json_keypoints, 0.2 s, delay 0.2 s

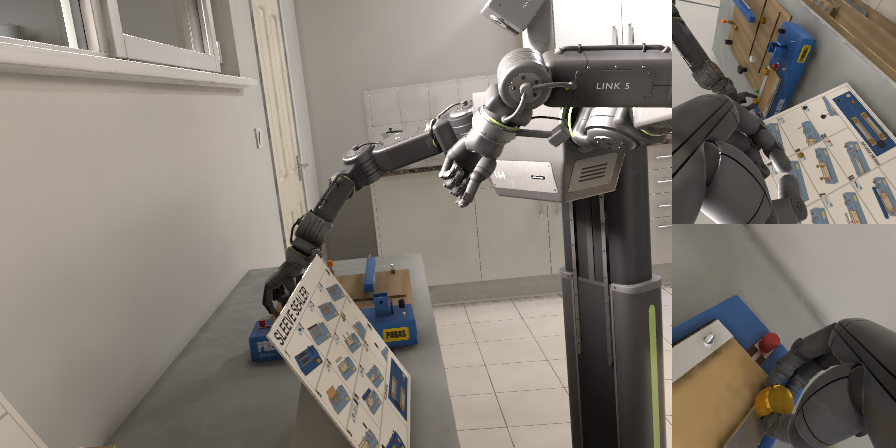R 571 -321 85, 0 0 -100, 95 -30 0, 15, tips 9 27 104, 22 54 105, 5 56 105, -9 36 47, -18 35 43. L 471 270 367, 57 -2 -82, 34 92 21, 0, tips 15 -31 91, 16 -48 92, 6 -37 62, -8 -34 56, -18 -33 50. Base. Camera 1009 1031 535, -40 -90 -18, -90 42 -13
{"right": {"points": [571.1, -321.8, 205.5, 554.4, -316.2, 85.5, 587.7, -326.6, 85.4], "thumb": [9.0, 27.5, 103.8], "index": [21.5, 53.9, 104.6], "middle": [5.4, 56.1, 104.9], "ring": [-8.9, 36.0, 47.3], "little": [-18.2, 34.5, 43.1]}, "left": {"points": [402.3, 272.6, 465.9, 474.2, 278.9, 369.5, 467.4, 260.6, 365.4], "thumb": [14.8, -31.0, 90.7], "index": [16.0, -47.6, 92.0], "middle": [5.6, -36.8, 62.4], "ring": [-8.5, -34.0, 55.5], "little": [-18.3, -33.2, 50.2]}, "base": [0.0, 0.0, 0.000]}

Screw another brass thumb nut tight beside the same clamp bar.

{"right": {"points": [572.6, -322.4, 205.8, 563.8, -317.1, 85.9, 581.4, -326.8, 85.8], "thumb": [21.4, 59.5, 86.8], "index": [18.4, 42.9, 100.6], "middle": [4.9, 41.0, 98.5], "ring": [-9.1, 36.3, 47.2], "little": [-17.8, 34.5, 43.1]}, "left": {"points": [402.3, 271.9, 465.9, 474.3, 278.4, 369.6, 467.6, 260.0, 365.4], "thumb": [14.8, -31.1, 90.7], "index": [16.0, -47.7, 92.1], "middle": [5.5, -36.8, 62.5], "ring": [-8.5, -34.0, 55.6], "little": [-18.2, -33.2, 50.2]}, "base": [0.0, 0.1, 0.000]}
